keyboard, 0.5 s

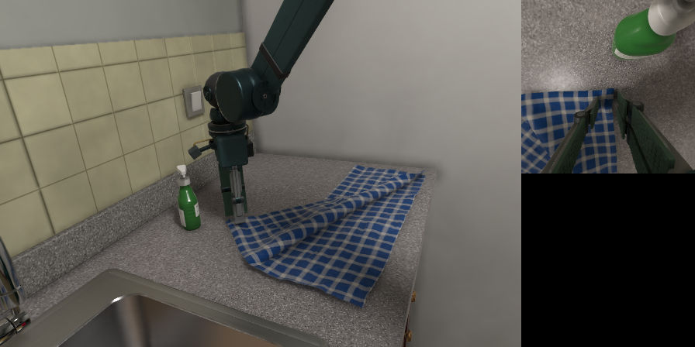R -93 414 814, 0 100 0, -24 0 97, 41. Camera 454, -3 36 93, 100 8 0

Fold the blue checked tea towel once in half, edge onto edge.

> a1 f16 s1 x1
